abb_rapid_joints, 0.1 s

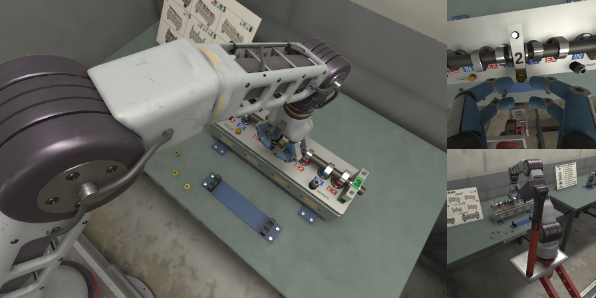R joints 15 40 77 -1 71 81, 849 -169 1065, -14 1 -99, -9 -100 0, 23, tips 18 -20 131, 18 19 131, -18 19 130, -18 -19 130. Torso joints 470. Base. Camera 558 -249 1639, 32 28 -91, 65 -76 -1
MoveAbsJ [15.2,39.9,77.2,-1.5,70.9,80.6], vmax, fine, tool0;
g_MoveTo 23.0;
Set_thumb [18.3,-19.7,130.8];
Set_index [18.4,19.3,130.7];
Set_middle [-18.4,19.3,130.4];
Set_ring [-18.4,-19.2,130.1];
Set_torso [469.8];
Set_base [0.0,0.0,0.0];

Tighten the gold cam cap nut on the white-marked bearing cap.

MoveAbsJ [14.5,39.7,77.6,-5.7,69.6,53.0], vmax, fine, tool0;
g_MoveTo 23.2;
Set_thumb [18.3,-20.0,130.7];
Set_index [18.4,20.1,130.7];
Set_middle [-18.4,19.1,130.1];
Set_ring [-18.4,-19.3,130.1];
